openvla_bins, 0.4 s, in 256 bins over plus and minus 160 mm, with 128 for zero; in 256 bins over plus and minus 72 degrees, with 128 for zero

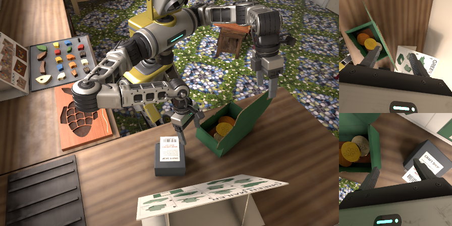R 82 79 892, 24 76 61, -60 61 -52, 89. L 320 -84 756, 21 80 57, 12 56 -82, 76. Base. Camera 867, 0 -64 -77

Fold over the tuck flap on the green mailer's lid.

105 135 118 131 124 127 205 132 144 113 127 126 126 176 128 128 128
